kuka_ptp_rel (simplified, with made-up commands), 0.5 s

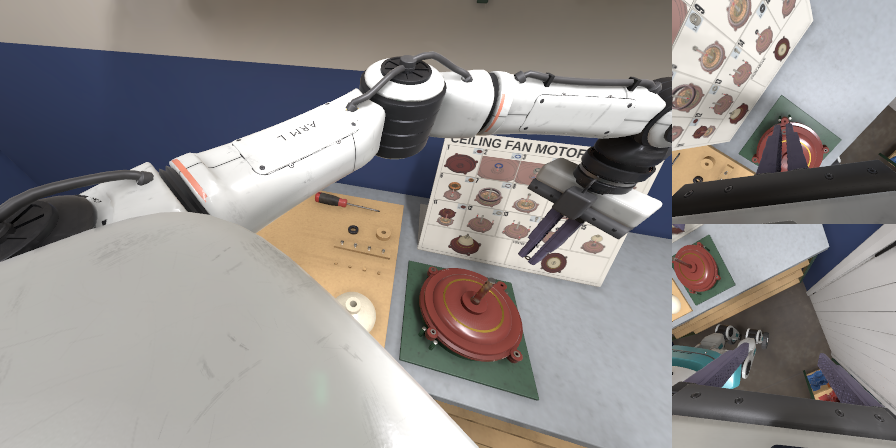R joints 18 132 14 105 -40 107 -159, 272 -379 430, 0 0 -100, 0 -100 0, 128. L joints 97 2 -99 47 102 -89 33, 586 36 155, 0 0 -100, -20 -98 0, 9. Torso joints 357. Base. Head 49 46. Camera 123 61 527, 45 53 -72, 76 -65 0

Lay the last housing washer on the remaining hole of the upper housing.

R: PTP_REL {A1 -0.02, A2 0.05, A3 0.05, A4 -0.11, A5 0.04, A6 0.07, A7 -0.04}
L: PTP_REL {A1 -5.18, A2 -2.21, A3 -3.12, A4 -4.20, A5 -0.88, A6 5.28, A7 -2.06}
L: GRIP(6.0)
